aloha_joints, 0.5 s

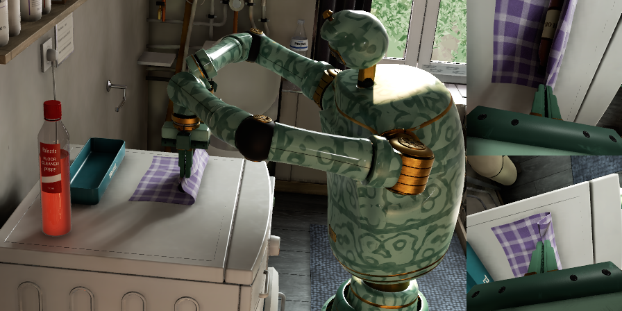R joints 123 58 -102 117 136 -109 19, 467 -266 74, 0 0 -100, -96 28 0, 2. L joints 113 -4 -91 68 -117 112 -70, 523 -79 73, -2 -1 -100, -96 28 1, 2. Torso joints 212. Base. Camera 753 1631 853, -18 -90 -39, -98 17 6
[1.966, -0.078, -1.583, 1.186, -2.046, 1.956, -1.228, 0.02, 2.151, 1.020, -1.775, 2.034, 2.375, -1.904, 0.324, 0.02, 0.212, 0.000, 0.000, 0.000]

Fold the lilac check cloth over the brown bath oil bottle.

[1.912, -0.178, -1.631, 0.941, -2.047, 1.896, -1.349, 0.03, 2.040, 0.985, -1.762, 1.912, 2.261, -1.842, 0.212, 0.03, 0.212, 0.000, 0.000, 0.000]
